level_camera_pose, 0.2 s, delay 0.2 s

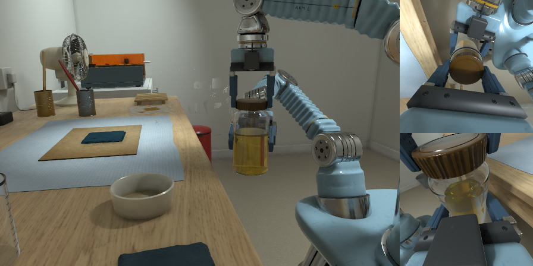R 120 220 728, -24 34 -91, -97 0 26, 86. L 119 116 723, 0 100 0, 98 0 -19, 72. Camera 221, -1 25 97, 100 2 0
R530555432476534409403500526086 L530529431500600500598500481072

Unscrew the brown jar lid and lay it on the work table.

R530554432475534409404500526076 L530528431500600500592500539063
